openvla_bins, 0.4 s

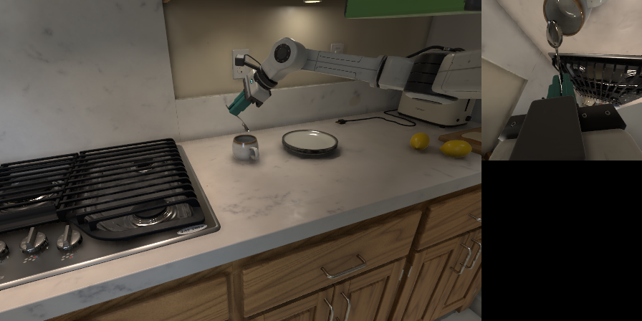R -18 -158 819, -64 52 57, 10 79 -60, 8. Camera 401, -2 -90 -44

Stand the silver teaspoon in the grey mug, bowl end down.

130 166 147 128 128 128 0
